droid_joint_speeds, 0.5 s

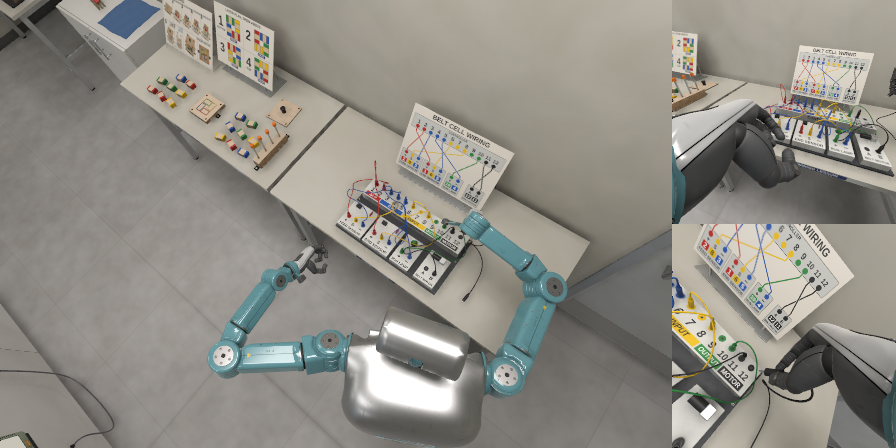R joints 90 30 -67 95 56 -105 77, 560 -156 1052, -14 7 -99, 91 -38 -16, 1, tips 17 35 125, 16 57 126, 7 45 63. L joints 69 112 -71 131 126 -27 19, 376 323 1061, 7 -70 -71, -100 -9 0, 9, tips 18 -30 106, 18 -64 108, 6 -43 74. Torso joints 298. Base. Camera -11 54 2387, 37 18 -91, 16 -98 -13

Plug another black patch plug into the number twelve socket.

[-0.03, -0.68, -0.64, -1.00, -0.44, -0.07, -0.12, 1.00, 0.000, 0.000, 0.000, 0.000, 0.000, 0.000, 0.000, 0.000, 0.000, 0.00, 0.00, 0.00, 0.00, 0.00, 0.00, 0.00, 0.91, 0.000, 0.000, 0.000, 0.000, 0.000, 0.000, 0.000, 0.000, 0.000, -0.001, 0.000, 0.000, 0.000]
